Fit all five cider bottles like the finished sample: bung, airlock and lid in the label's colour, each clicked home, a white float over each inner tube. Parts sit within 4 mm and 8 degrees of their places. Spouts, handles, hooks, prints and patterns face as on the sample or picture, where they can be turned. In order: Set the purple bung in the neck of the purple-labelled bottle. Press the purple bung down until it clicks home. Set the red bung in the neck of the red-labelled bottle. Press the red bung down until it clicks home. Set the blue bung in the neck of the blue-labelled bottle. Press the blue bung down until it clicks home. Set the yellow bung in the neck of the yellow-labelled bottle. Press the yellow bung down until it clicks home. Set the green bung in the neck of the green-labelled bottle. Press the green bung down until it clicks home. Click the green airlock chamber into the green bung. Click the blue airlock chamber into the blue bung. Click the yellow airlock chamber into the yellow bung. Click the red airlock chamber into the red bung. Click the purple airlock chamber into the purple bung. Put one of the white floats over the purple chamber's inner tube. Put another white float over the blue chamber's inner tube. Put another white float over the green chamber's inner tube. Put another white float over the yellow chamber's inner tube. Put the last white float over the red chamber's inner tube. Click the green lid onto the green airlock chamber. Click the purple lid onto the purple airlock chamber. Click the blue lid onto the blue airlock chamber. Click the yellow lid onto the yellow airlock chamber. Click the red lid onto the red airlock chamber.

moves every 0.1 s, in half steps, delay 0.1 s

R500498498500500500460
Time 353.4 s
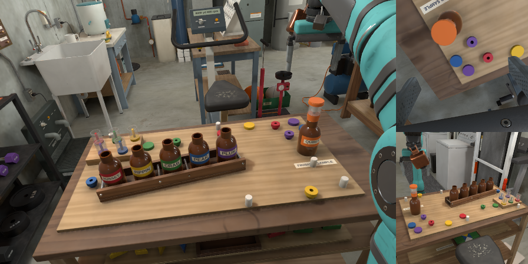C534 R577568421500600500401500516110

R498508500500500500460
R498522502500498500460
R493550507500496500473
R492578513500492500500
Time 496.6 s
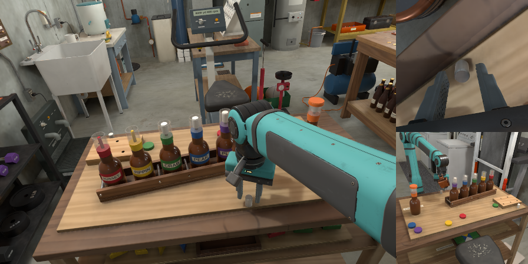C534 R523628359500600500407500536035

hold
R500496498
R500486498
R500474498
R500452498
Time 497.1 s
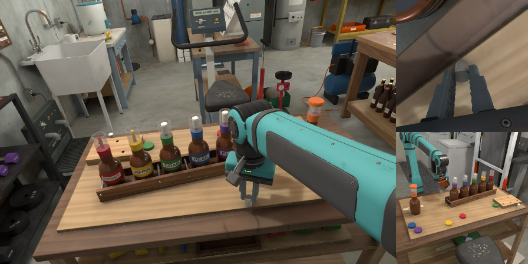C534 R524628359500600500407500536018

R500432498
R500402498
R498378500
R489360502
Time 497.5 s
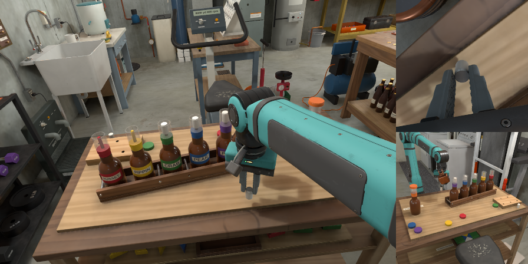C534 R524619359500600500407500536018

R477356506500496500500
R449368516500492500500
R421388528500488500500
R390414539500484500500
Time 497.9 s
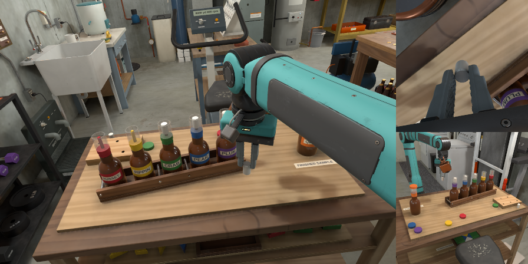C534 R521597360500600501406500535018

R373436544498480500500
R365450547498478502500
R361456548500476502500
R361456548500476502500
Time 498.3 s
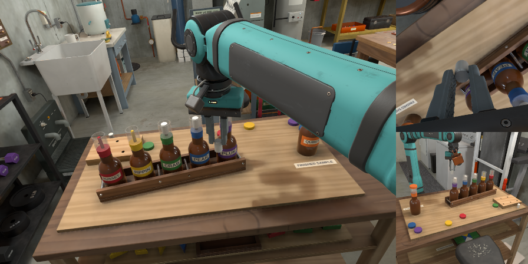C534 R503585367501600500403501526018

R359458548500476502500
R360458550500478502500
R360458550500478502500
R362460549500480500500
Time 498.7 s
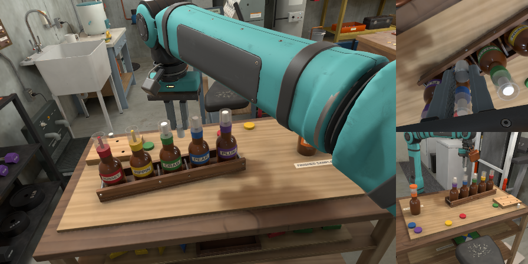C534 R481578375500600500401500513018

R365464547500480500500
R378480541500484500500
R397498536500488502500
R429516523
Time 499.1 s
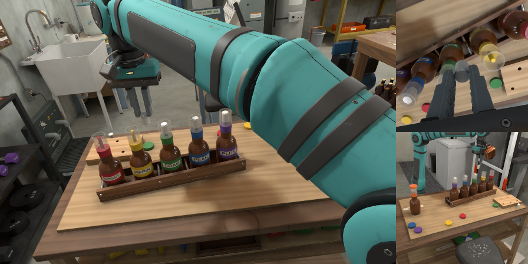C534 R459572383501600500400501502018

R459524514
R483520503
hold
R500504498
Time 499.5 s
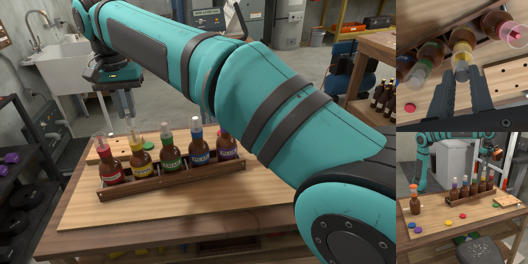C534 R450576386500600500400500500018

hold
hold
hold
hold
